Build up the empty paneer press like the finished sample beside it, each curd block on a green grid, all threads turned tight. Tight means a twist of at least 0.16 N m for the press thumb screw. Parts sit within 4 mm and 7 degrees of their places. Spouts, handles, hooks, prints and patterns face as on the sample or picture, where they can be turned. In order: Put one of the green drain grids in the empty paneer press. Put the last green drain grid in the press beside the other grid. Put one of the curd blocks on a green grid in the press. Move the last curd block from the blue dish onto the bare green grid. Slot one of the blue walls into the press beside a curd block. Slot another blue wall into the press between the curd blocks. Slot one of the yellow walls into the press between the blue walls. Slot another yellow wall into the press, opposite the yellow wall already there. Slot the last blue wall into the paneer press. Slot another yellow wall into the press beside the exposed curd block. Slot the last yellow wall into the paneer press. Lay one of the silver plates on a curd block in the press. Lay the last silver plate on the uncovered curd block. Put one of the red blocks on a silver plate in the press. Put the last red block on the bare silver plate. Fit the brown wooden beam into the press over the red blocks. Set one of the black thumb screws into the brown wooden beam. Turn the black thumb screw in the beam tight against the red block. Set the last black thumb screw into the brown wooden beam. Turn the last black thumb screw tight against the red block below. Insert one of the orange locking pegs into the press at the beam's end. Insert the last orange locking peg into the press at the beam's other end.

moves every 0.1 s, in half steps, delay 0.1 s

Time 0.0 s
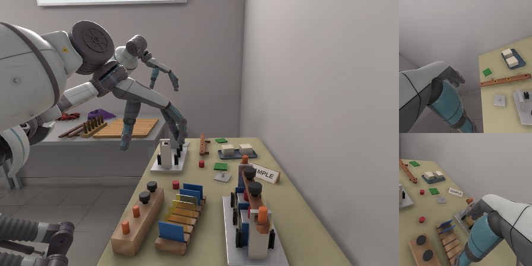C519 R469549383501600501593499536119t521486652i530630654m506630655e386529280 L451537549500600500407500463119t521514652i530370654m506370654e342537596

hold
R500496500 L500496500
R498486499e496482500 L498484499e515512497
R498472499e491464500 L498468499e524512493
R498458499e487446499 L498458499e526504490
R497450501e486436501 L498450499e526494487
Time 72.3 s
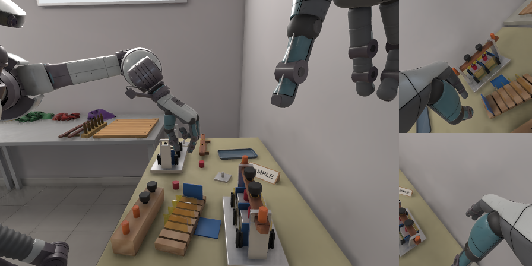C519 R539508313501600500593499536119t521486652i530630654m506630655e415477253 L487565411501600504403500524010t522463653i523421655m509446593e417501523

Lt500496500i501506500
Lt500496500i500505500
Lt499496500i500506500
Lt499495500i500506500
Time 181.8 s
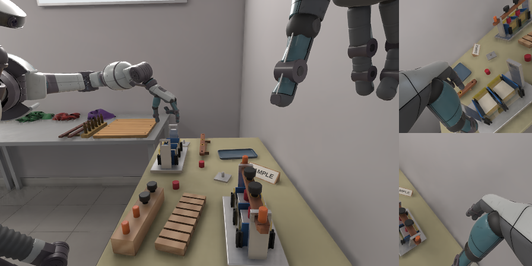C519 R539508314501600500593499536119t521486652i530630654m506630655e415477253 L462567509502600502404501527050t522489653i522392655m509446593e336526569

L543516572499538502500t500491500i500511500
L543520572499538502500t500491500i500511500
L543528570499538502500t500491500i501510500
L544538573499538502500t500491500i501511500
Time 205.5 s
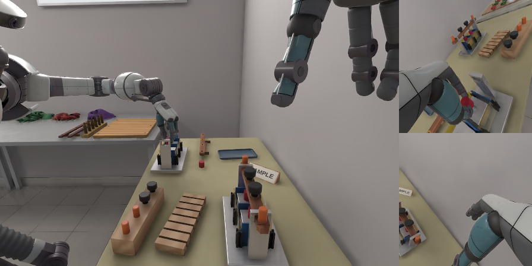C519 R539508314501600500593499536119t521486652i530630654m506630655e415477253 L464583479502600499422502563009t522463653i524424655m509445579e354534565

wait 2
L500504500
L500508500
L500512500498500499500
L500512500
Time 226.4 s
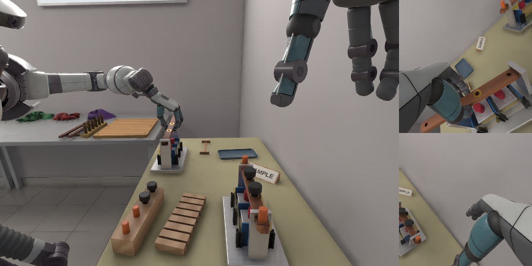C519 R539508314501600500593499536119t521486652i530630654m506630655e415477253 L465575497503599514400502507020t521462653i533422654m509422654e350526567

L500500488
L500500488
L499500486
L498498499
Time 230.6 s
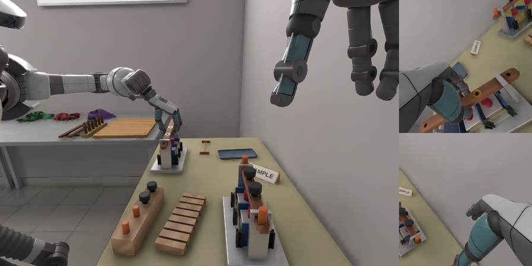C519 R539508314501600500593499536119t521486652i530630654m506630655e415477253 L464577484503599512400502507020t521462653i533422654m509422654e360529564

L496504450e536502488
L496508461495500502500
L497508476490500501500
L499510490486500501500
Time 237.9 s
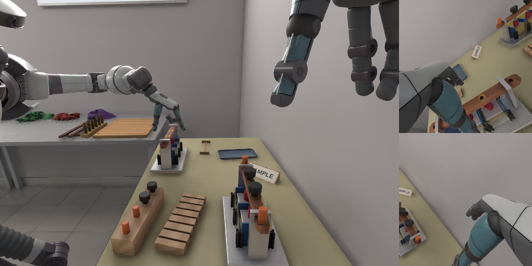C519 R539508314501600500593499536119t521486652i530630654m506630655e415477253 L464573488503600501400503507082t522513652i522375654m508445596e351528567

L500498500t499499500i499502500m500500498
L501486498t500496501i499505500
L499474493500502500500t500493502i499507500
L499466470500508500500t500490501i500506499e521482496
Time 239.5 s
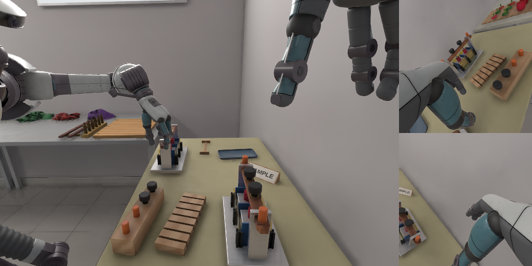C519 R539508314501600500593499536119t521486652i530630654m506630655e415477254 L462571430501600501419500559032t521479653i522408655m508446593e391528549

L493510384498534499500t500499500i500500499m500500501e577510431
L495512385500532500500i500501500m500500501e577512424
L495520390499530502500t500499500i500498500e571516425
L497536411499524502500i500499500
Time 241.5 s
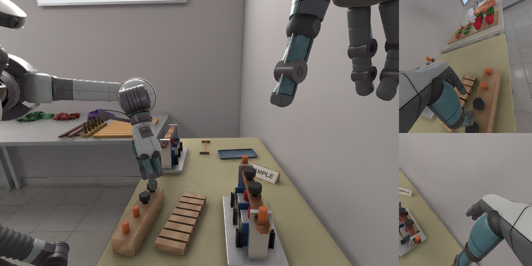C519 R539508314501600500593499536119t521486652i530630654m506630655e415477253 L461585393500600500445500584028t522476653i522409654m508446593e415538525

L480536487
L483542490e498522495
L490542494e497518498
L497532498t500499500i500501500
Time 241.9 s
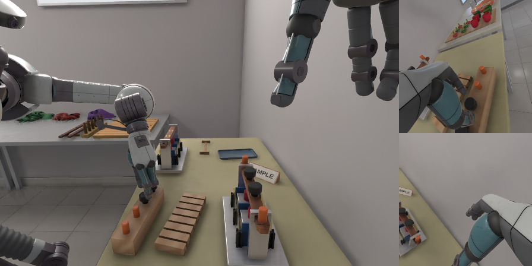C519 R539508314501600500593499536119t521486652i530630654m506630655e415477253 L457592391500600500445500584028t522476653i522409654m508446593e415543524

L498520499t500495500i500504500
L500510500t500492500i501508500
L500504500t500490500i501510500
L500502500t500490500i501511500
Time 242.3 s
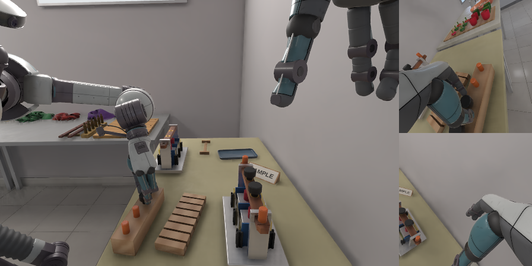C519 R539508314501600500593499536119t521486652i530630654m506630655e415477253 L457595391500600500445500584017t522468653i523416655m508446593e414544524

Lt500498500i500504500
L500502500t500498499i500503499m500500498
Lt501493498i501508498m500501496
Lt501489497i502511497
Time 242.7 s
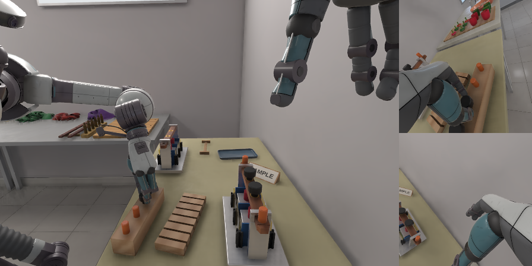C519 R539508314501600500593499536119t521486652i530630654m506630655e415477253 L457595391500600500445500584016t521468653i523417655m508445592e414544524

Lm500500496
L499494502t501487497i502513497m500500496
L500482500m500500496
L500466500m500500496
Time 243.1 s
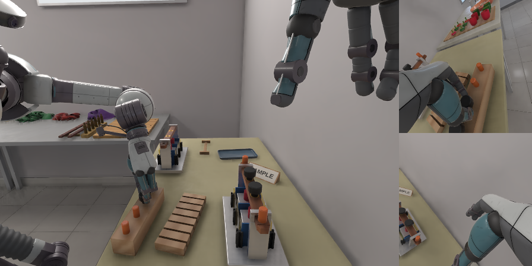C519 R539508314501600500593499536119t521486652i530630654m506630655e415477253 L457594391500600500445500584015t522467653i523418655m509446586e414544524

L500456500m500500496
L500450500
L500448500m500500496
L501440507500498500500e503460506
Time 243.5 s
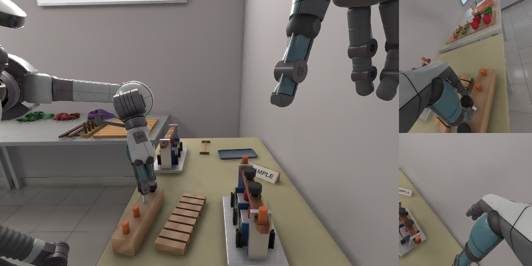C519 R539508314501600500593499536119t521486652i530630654m506630655e415477253 L457585391500600500445500584015t522467653i523418655m509446582e416539524

L502428522500492500500e496450516
L504426546500482500500m500499498e481448535
L506440572500470500500
L508456589500464500500
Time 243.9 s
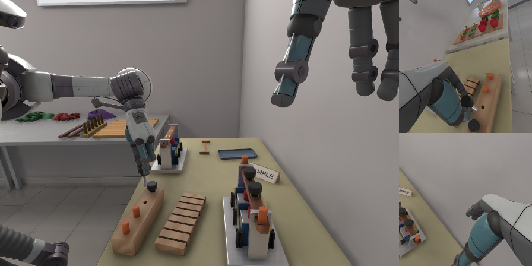C519 R539508313501600500593499536119t521486652i530630654m506630655e415477253 L458572397501600500439500579015t522467653i523418655m509445579e414531527

L508468596502460501500
L509472599502460501500
L508476596500460500500e439478556
L508476596500460500500e439476553
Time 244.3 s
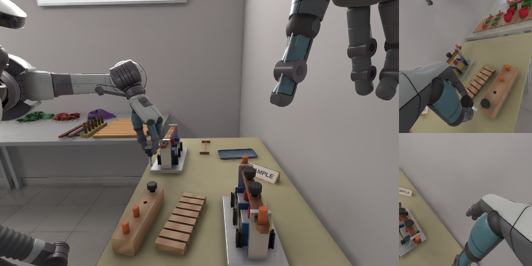C519 R539508314501600500593499537119t521486652i530630654m506630655e415477253 L459566416500600500419500559015t522467653i523418655m509445579e403527539

L508476596502460501500e442478548
L508476596502460501500e443480544
L508476596502460501500
L508476596502460501500
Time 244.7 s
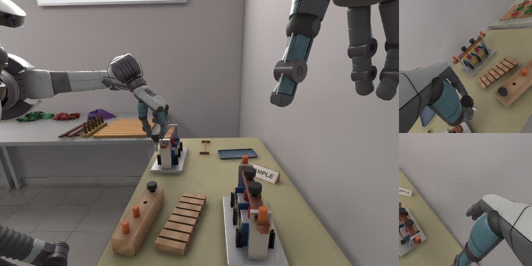C519 R539508314501600500593499536119t521486652i530630654m506630655e415477253 L461560438500600499405500531015t522467653i523418655m509445579e388522551

L510474597502460501500
L510474597503460499500e449478531
L508476596503460499500
L508478596502460501500
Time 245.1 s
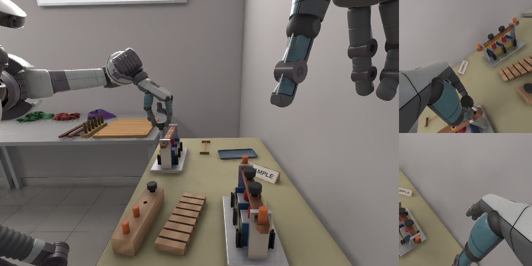C519 R539508314501600500593499536119t521486652i530630654m506630655e415477253 L462556455500600500400500507015t522467653i523418655m509445579e379520556

L508478596500460500500
L508496589500464500500
L508522573503470499500e466504516
L505540549502480501500e480510507
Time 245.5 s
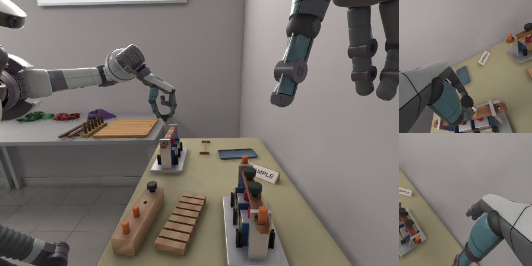C519 R539508314501600500593499536119t521486652i530630654m506630655e415477253 L463554475500600499402500479015t522467653i523418655m509445579e368519562

L503540523502490501500e487512507
L501530507
L500514500
hold
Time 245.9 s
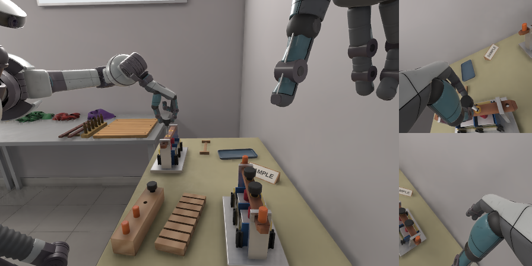C519 R539508314501600500593499536119t521486652i530630654m506630655e415477253 L464561479500600500403500474015t522467653i523418655m509445579e366521562

hold
L500500500
hold
L502504501
L502510501t502488498m500499500
L502512501
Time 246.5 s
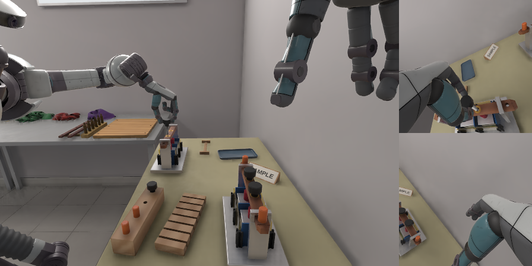C519 R539508314501600500593499536119t521486652i530630654m506630655e415477253 L464561479500600500403500474015t522467653i523418655m509445579e366521562

L500512500
L500510500
L500512500
L500512500
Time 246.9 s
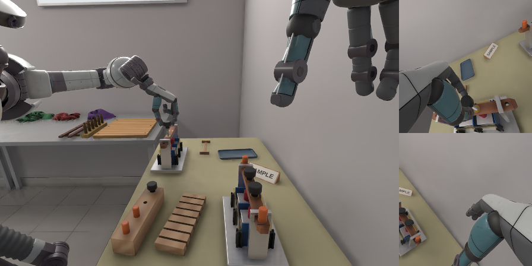C519 R539508314501600500593499536119t521486652i530630654m506630655e415477253 L464564479500600500403500474016t522467653i523418655m509444579e366523562

L498512499
L498512499
L500512500
L500512500
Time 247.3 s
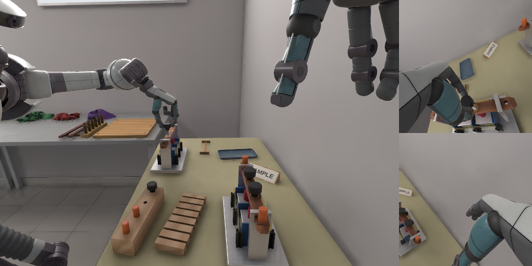C519 R539508314501600500593499536119t521486652i530630654m506630655e415477253 L464566479500600500403500474016t522467653i523418655m509444579e366524562

L500512500
L500512500
L500512500
L500512500
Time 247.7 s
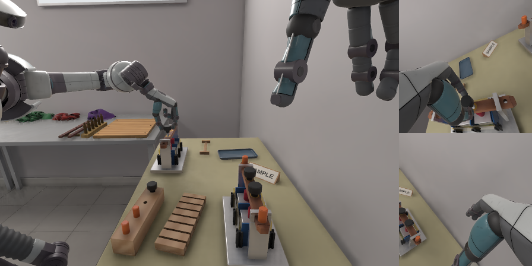C519 R539508314501600500593499536119t521486652i530630654m506630655e415477253 L464568479500600500403500474016t522467653i523418655m509444579e366525562

L500512500
L500508500
hold
hold
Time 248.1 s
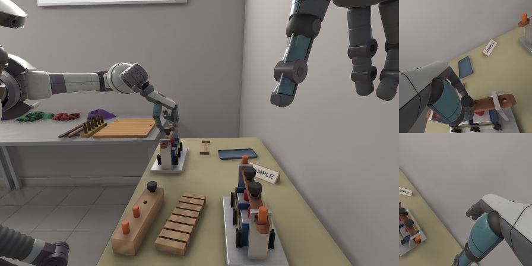C519 R539508314501600500593499536119t521486652i530630654m506630655e415477253 L464570479500600500403500474016t522467653i523418655m509444579e366526562

L500502500500536500500e471486511
L500502500500572500500e445480520
L501502503500590500500
L501502503498586499500
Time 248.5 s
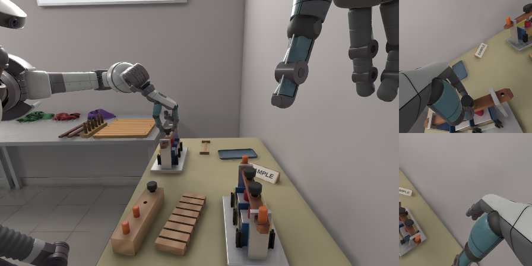C519 R539508313501600500593499536119t521486652i530630654m506630655e415477253 L464570478500600501400500505016t523467653i523418655m509444579e358524565

L501502503498582499500e473502508
L502502501497580501500
L502502501497580501500
L502502501497580501500e519510495
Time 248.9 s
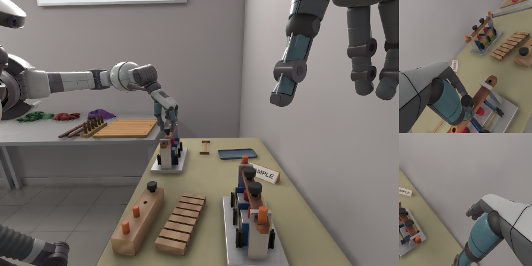C519 R539508314501600500593499536119t521486652i530630654m506630655e415477253 L464570479500600501418499558016t524467653i523418655m509444579e356525566

L502502501497582501500t499488497e536504488
L502502501499586502500
L501502498499592502500e566516475
L501502498499602502500
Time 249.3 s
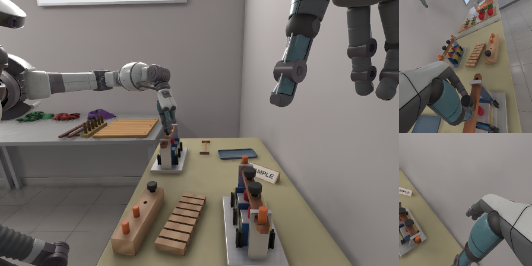C519 R539508314501600500593499536119t521486652i530630654m506630655e415477253 L464570479501600500463500593015t523467653i523418655m509444579e365527563

L502502497502612501500e601514453
L500502496502618501500
L500502496501620503500t499491498i501510498e610498438
L499502497501622503500t500496499i501504499
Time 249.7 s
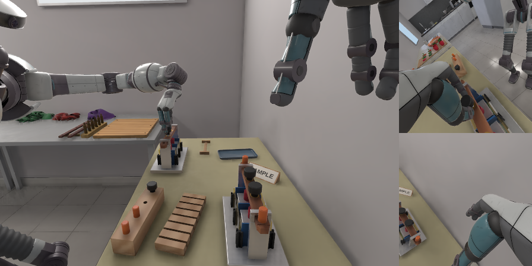C519 R539508314501600500593499536119t521486652i530630654m506630655e415477254 L464571479502600500537500593016t523467653i523418655m509444579e384529553

L501502498503616502500t500499500i500499500e595478436
L499502497503578502500t500501500
L499500497503528502500i500499500
L497500501503466502500t500501500e481496514
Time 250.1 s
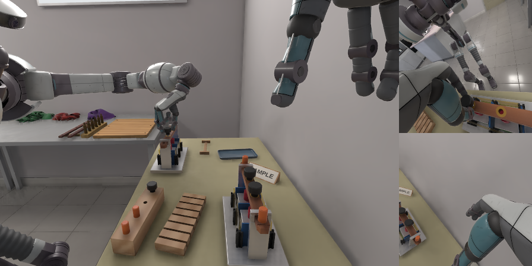C519 R539508313501600500593499536119t521486652i530630654m506630655e415477254 L464571478501600499586500552018t523468653i523416655m509444579e396527545

L499500502502418501500t500502500i500497500
L501500503500392500500t499505500i499495500m500501503e415498558
L501500503498386499500i499495500m500500507
L501496503498384499500t499502500i499498500m500500507e393492562
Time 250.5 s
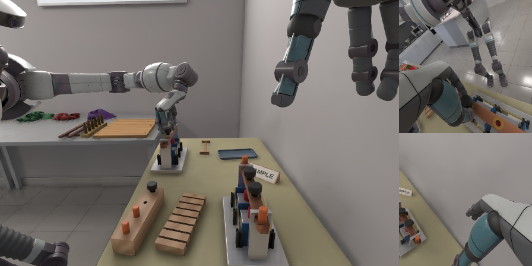C519 R539508314501600500593499537119t521486652i530630654m506630655e415477253 L464571478500600501555499584021t523471653i523413655m509444579e387527551

L500498500497384498500m500500507
L500498500497392498500e398482548
L500498500497400496500
L499496502497408496500m500500503
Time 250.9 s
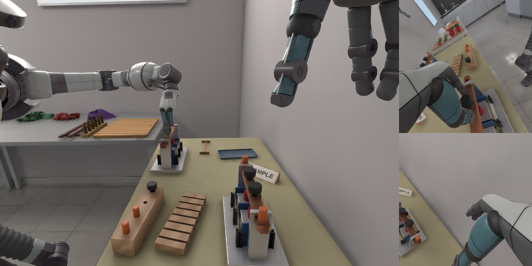C519 R539508314501600500593499536119t521486652i530630654m506630655e415477253 L464571478499600501480498598025t522473653i522411655m509445588e368524561

L500498500497414496500
L500500500497420496500m500500503e456476514
L500498500499424497500
L498498499499424497500m500500502e484510505
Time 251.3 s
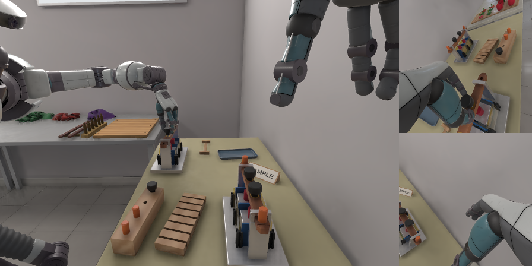C519 R539508314501600500593499536119t521486652i530630654m506630655e415477253 L464571479499600500423499564024t522473653i522411655m509445591e356519566

L498498499499424497500e498542499
L500500500501420498500
L502500501501414498500
L500500500501410498500
